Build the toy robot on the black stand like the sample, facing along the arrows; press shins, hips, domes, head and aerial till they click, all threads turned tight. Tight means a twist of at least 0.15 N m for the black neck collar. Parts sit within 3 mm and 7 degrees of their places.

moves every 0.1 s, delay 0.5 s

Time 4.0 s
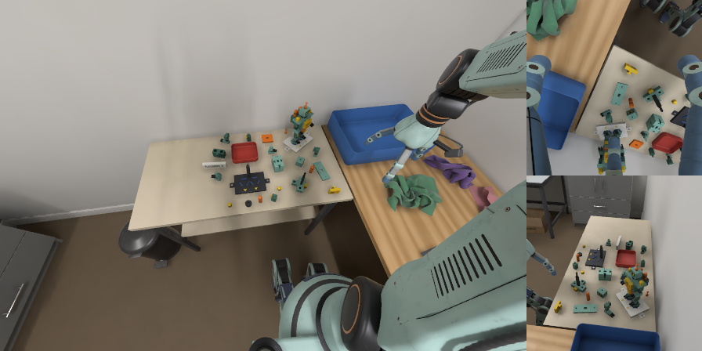C558 R597607335500600500400500492142t500418647i571541647m429541647e559507265

hold
B505501500
B517505500
B532510500
B544513500
B549515500
B546514500
B537511500
B524507500
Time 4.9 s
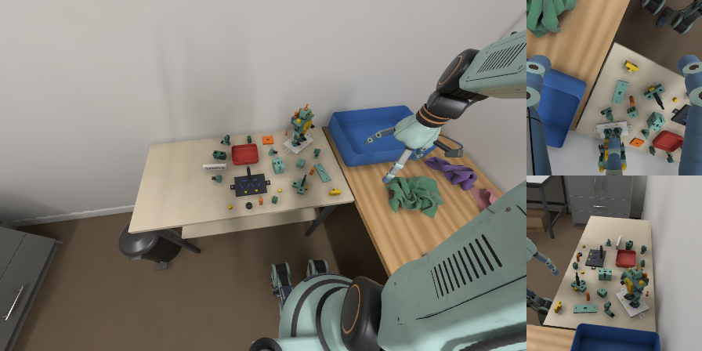C557 R596607335500600500400500492142t500418647i571541647m429541647e560507264

hold
hold
hold
hold
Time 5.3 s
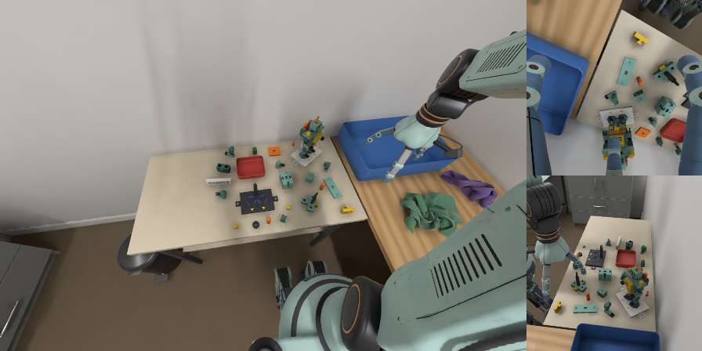C558 R597607335500600499400500492142t500418647i571541647m429541647e560507264

hold
hold
hold
R491502501t500502500i498499500m502499500
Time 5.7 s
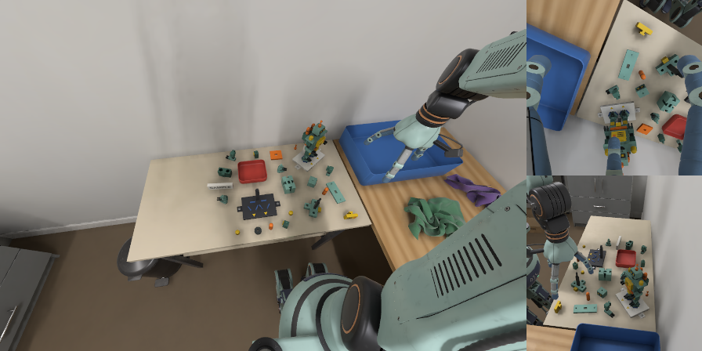C558 R596607335500600500400500492142t500418647i571541647m429541647e559507266

R479505503t500512500i490494500m510494500
R466508505i490494500m510494500
R457511507t500510499i491495499m509495499
R451512508500501500500t500507499i491495499m509495499
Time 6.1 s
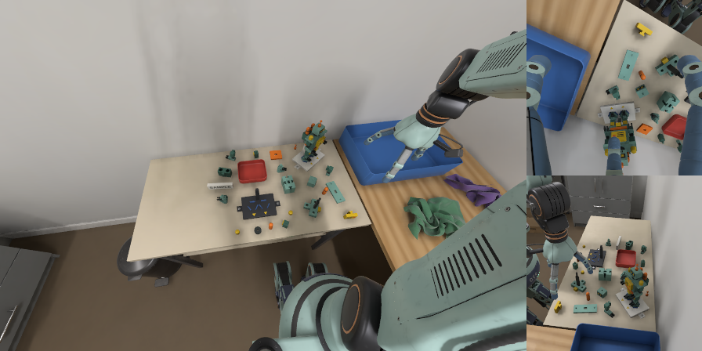C558 R596607335500600500400500492142t500418647i571541647m429541647e559507265

R449513508t500506500i490495500m510495500
R447514507t500505500i489494500m511494500
R448514506t500506500i489494500m511494500
R448514505t500507500i490494500m510494500
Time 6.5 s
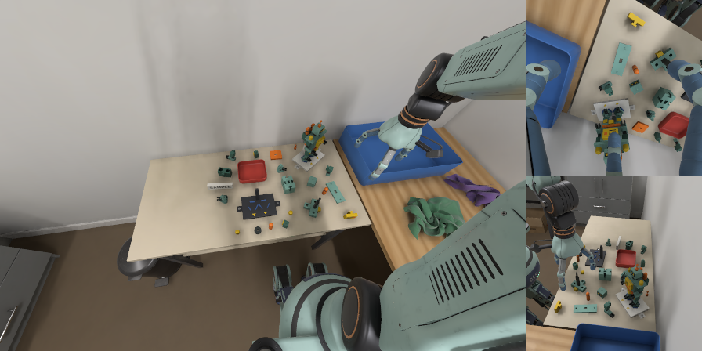C558 R580611337501600499400501492121t500431646i559534647m441534647e557507264

R448515504t500508500i490494500m510494500
R448516503500501502500t500509500i490494500m510494500
R448517502t500509500i490494500m510494500
R448518502t500509500i490494500m510494500
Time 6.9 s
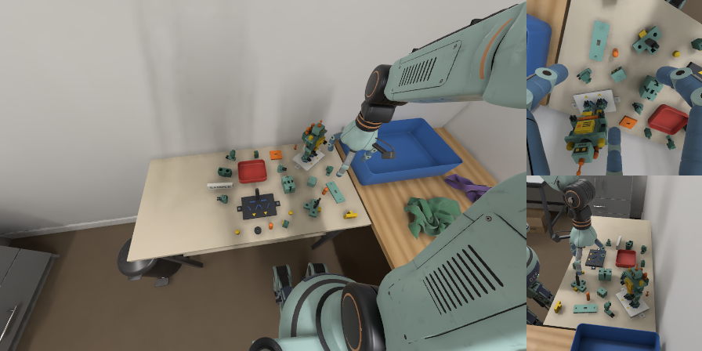C558 R557617340501600500400501493096t500439646i546527647m454527647e553507266

R449519500t500511500i490494500m510494500
R449520499t500512500i490494500m510494500
R450520498500501501500t500512500i490494500m510494500
R450520497t500512500i496497500m504497500
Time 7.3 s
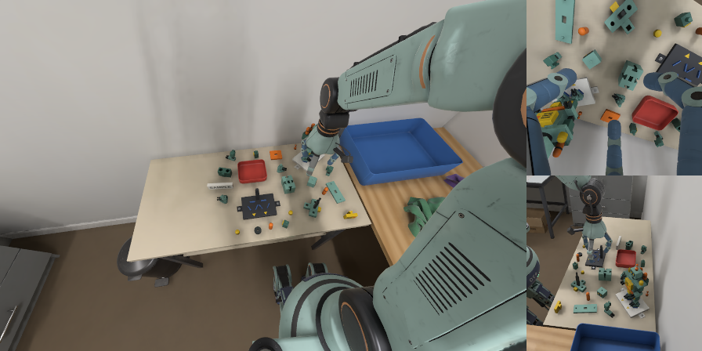C558 R534624341501600499400501494071t500450646i535520647m465520647e549509271

R450521496t500512500i495497500m505497500
R450522495t500512500
R450522494501501501500t500506498i489494496m511494496
R451523492t500504500i498499500m502499500
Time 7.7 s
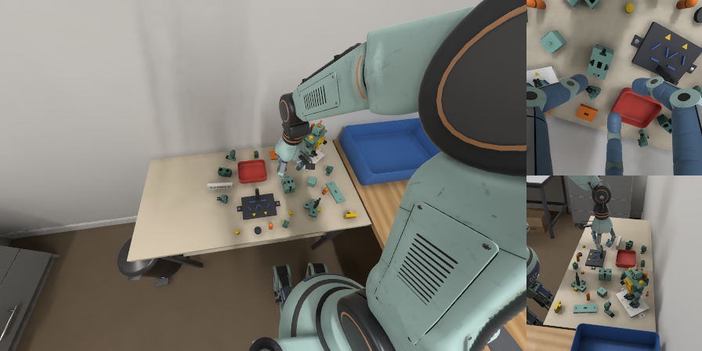C558 R515632340501600499400501495047t500463647i524514647m476514647e541513279

R452523491t500508497i490494495m510494495
R452524491t500516493i482490489m518490489
R453524492t500499501i504502502m496502502
R454523491i510506505m490506505
